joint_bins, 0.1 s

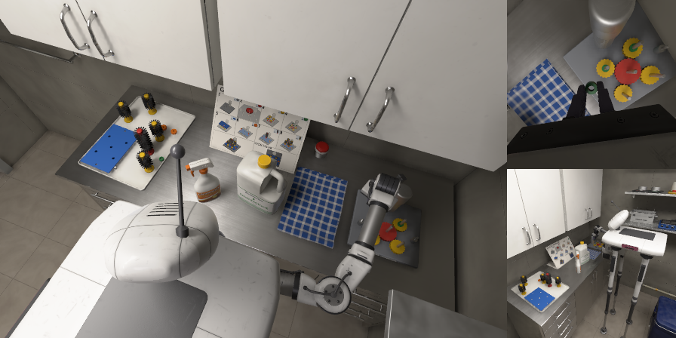R joints 92 96 -80 84 -92 83 17, 674 -468 155, 28 -15 -95, -41 -91 3, 21. Torso joints 679. Base. Camera 68 -182 1124, 51 16 -85, 35 -94 3

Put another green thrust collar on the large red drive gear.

123 127 125 108 131 133 117 24 128 128 128 128
